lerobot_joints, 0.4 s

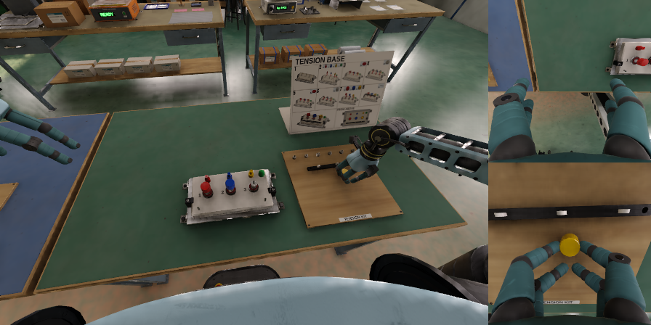R joints 76 84 -98 105 -97 70 -68, 399 -424 22, 0 0 -100, 0 -100 0, 23, tips 19 -19 131, 19 20 131, -19 11 128, -19 -10 128. L joints 109 80 -80 113 -75 115 -54, 378 361 311, 0 0 -100, 0 -100 0, 112, tips 19 66 131, 19 -66 131, -19 -66 131, -19 66 131. Torso joints 688. Base. Camera 125 -10 570, 57 -8 -81, -13 -99 0
{"right_j1.pos": 76.3, "right_j2.pos": 84.1, "right_j3.pos": -97.6, "right_j4.pos": 104.9, "right_j5.pos": -97.1, "right_j6.pos": 70.0, "right_j7.pos": -68.1, "right_grip.pos": 21, "right_thumb_x.pos": 18.5, "right_thumb_y.pos": -19.3, "right_thumb_z.pos": 130.7, "right_index_x.pos": 18.6, "right_index_y.pos": 19.9, "right_index_z.pos": 130.8, "right_middle_x.pos": -18.6, "right_middle_y.pos": 10.6, "right_middle_z.pos": 127.7, "right_ring_x.pos": -18.6, "right_ring_y.pos": -9.6, "right_ring_z.pos": 127.9, "left_j1.pos": 108.7, "left_j2.pos": 79.7, "left_j3.pos": -79.7, "left_j4.pos": 112.5, "left_j5.pos": -74.9, "left_j6.pos": 114.9, "left_j7.pos": -53.6, "left_grip.pos": 100, "left_thumb_x.pos": 18.6, "left_thumb_y.pos": 66.1, "left_thumb_z.pos": 131.0, "left_index_x.pos": 18.6, "left_index_y.pos": -66.1, "left_index_z.pos": 131.0, "left_middle_x.pos": -18.6, "left_middle_y.pos": -66.1, "left_middle_z.pos": 131.0, "left_ring_x.pos": -18.6, "left_ring_y.pos": 66.1, "left_ring_z.pos": 131.0, "t1.pos": 687.6, "forward.pos": 0.0, "left.pos": 0.0, "turn_left.pos": 0.0}

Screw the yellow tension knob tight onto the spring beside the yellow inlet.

{"right_j1.pos": 80.0, "right_j2.pos": 83.2, "right_j3.pos": -94.3, "right_j4.pos": 112.6, "right_j5.pos": -96.6, "right_j6.pos": 77.5, "right_j7.pos": -79.5, "right_grip.pos": 7, "right_thumb_x.pos": 18.5, "right_thumb_y.pos": -10.9, "right_thumb_z.pos": 128.0, "right_index_x.pos": 18.6, "right_index_y.pos": 8.3, "right_index_z.pos": 127.0, "right_middle_x.pos": -18.6, "right_middle_y.pos": 9.2, "right_middle_z.pos": 127.3, "right_ring_x.pos": -18.6, "right_ring_y.pos": -7.1, "right_ring_z.pos": 127.1, "left_j1.pos": 108.7, "left_j2.pos": 79.8, "left_j3.pos": -79.8, "left_j4.pos": 112.5, "left_j5.pos": -75.0, "left_j6.pos": 114.9, "left_j7.pos": -53.6, "left_grip.pos": 100, "left_thumb_x.pos": 18.6, "left_thumb_y.pos": 66.1, "left_thumb_z.pos": 131.0, "left_index_x.pos": 18.6, "left_index_y.pos": -66.1, "left_index_z.pos": 131.0, "left_middle_x.pos": -18.6, "left_middle_y.pos": -66.1, "left_middle_z.pos": 131.0, "left_ring_x.pos": -18.6, "left_ring_y.pos": 66.2, "left_ring_z.pos": 131.0, "t1.pos": 688.0, "forward.pos": 0.1, "left.pos": -0.1, "turn_left.pos": 0.0}
